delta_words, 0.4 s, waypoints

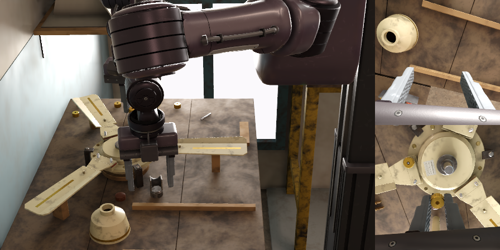R -154 709 1306, 1 100 1, -98 0 18, 19. L -96 718 1009, 0 100 1, 99 0 13, 67. Base. Camera 861, -2 50 86, 100 3 0

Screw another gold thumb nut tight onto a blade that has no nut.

R left 69 down 22 near 68 tipnear 1 ccw 32 close 8 L near 1 B500500500
